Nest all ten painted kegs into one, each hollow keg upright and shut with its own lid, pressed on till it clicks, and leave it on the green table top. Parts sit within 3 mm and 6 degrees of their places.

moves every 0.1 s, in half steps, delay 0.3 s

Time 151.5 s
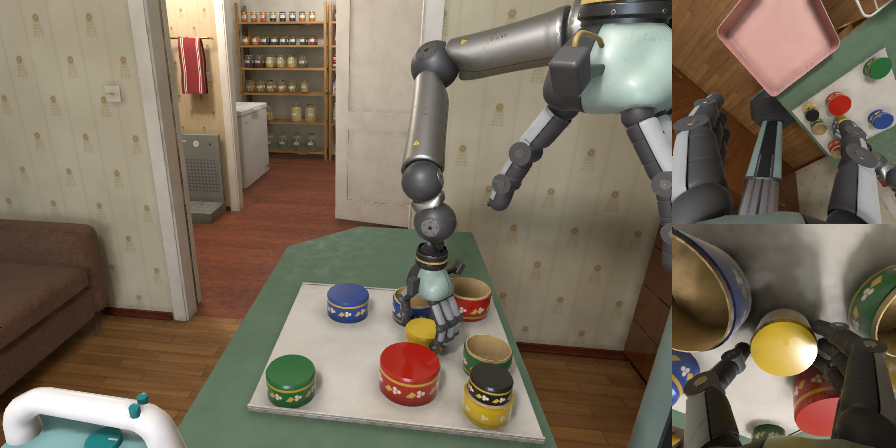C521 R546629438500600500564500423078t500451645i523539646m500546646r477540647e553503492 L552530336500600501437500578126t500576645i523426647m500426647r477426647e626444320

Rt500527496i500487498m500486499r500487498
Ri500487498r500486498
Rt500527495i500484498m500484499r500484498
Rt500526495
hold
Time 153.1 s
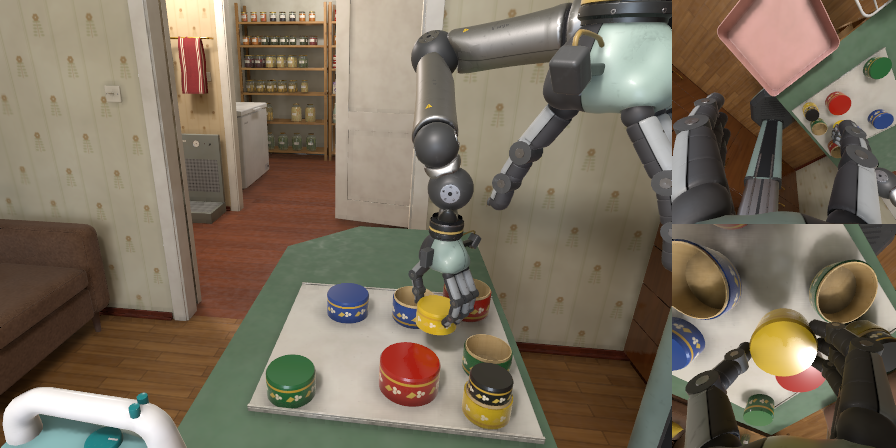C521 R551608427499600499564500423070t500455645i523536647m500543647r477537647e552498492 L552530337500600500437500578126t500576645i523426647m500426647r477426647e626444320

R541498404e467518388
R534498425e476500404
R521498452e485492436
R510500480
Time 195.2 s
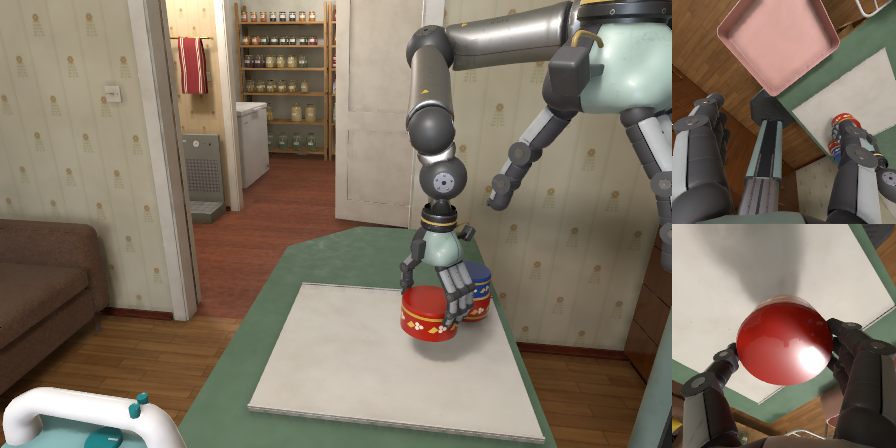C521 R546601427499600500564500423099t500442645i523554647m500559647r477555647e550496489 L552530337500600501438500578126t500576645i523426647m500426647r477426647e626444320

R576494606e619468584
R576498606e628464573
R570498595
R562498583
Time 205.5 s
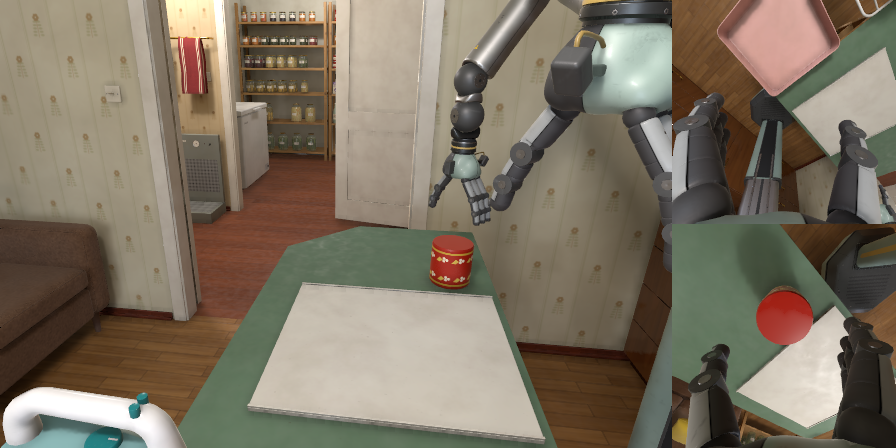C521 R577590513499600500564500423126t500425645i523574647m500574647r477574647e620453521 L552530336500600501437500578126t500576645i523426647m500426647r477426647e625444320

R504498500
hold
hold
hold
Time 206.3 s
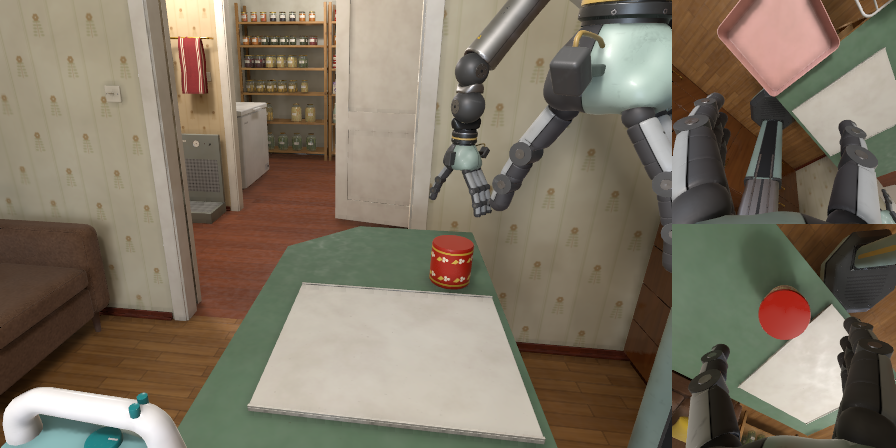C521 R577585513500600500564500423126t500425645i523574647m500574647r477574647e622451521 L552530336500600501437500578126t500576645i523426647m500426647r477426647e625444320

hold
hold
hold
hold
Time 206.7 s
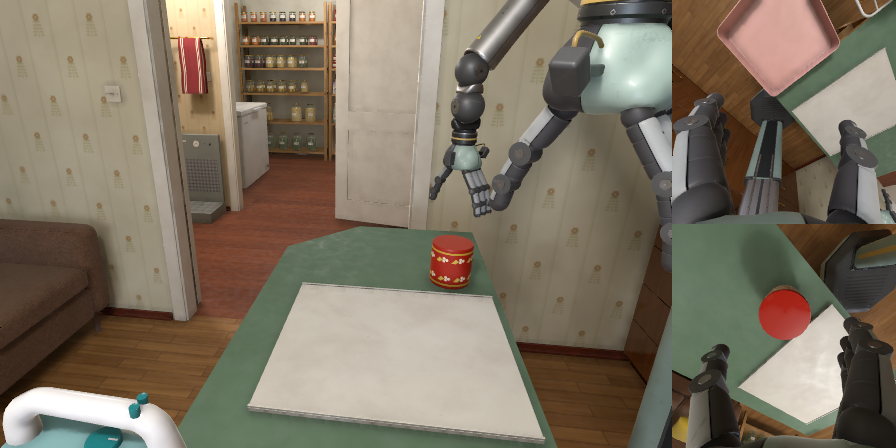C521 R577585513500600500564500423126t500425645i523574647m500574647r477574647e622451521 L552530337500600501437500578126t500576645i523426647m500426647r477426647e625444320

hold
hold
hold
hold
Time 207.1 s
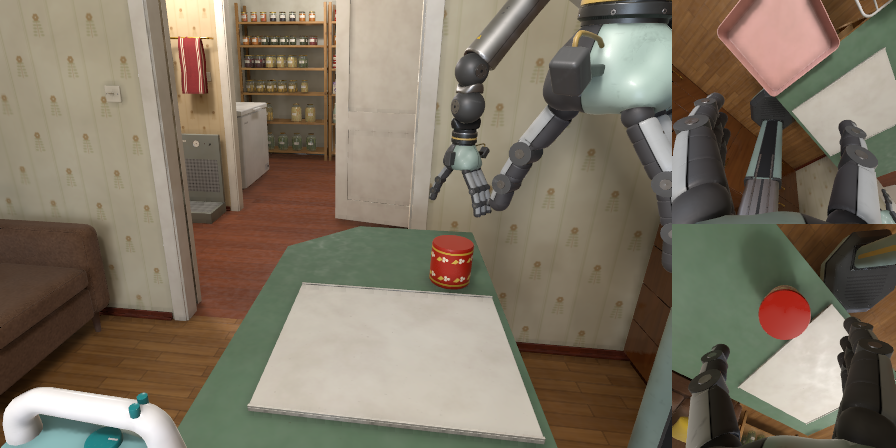C521 R577585513500600500564500423126t500425645i523574647m500574647r477574647e622451521 L552530336500600501437500578126t500576645i523426647m500426647r477426647e625444320

done
